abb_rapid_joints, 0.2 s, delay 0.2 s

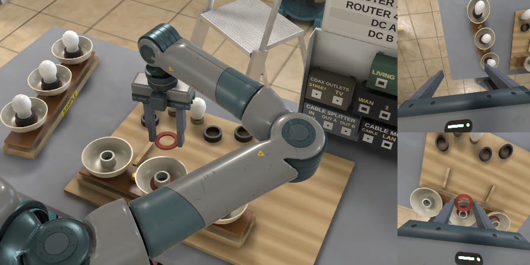R joints 96 40 -81 117 -80 99 -112, 521 -175 1022, 0 0 -100, 17 -98 0, 57. L joints -28 135 37 90 129 -90 25, 564 410 1205, 0 0 -100, 0 -100 0, 128. Torso joints 664. Base. Camera -264 -632 1917, 65 31 -70, 43 -90 -1
T_ROB_R: MoveAbsJ [96.2,40.3,-81.0,117.0,-80.1,99.4,-112.1], vmax, fine, tool0;
T_ROB_R: g_MoveTo 56.9;
T_ROB_L: MoveAbsJ [-28.1,135.2,36.6,89.8,128.7,-89.6,24.9], vmax, fine, tool0;
T_ROB_L: g_MoveTo 128.0;
Set_torso [664.1];
Set_base [0.0,0.0,0.0];

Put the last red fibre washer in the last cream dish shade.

T_ROB_R: MoveAbsJ [94.8,26.2,-82.0,121.7,-81.0,96.1,-93.8], vmax, fine, tool0;
T_ROB_R: g_MoveTo 45.2;
Set_base [0.1,-0.1,0.0];
